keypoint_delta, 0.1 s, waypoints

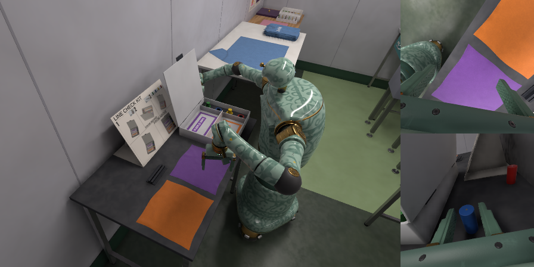R -4 924 1403, -28 24 -93, -96 -1 29, 40. L 122 808 692, 2 100 -1, -100 2 3, 110. Base. Camera 1765, 4 66 75, 100 -6 0

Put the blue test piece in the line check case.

R498495500504509501504509499 L501500500498499498498501502 B500500500
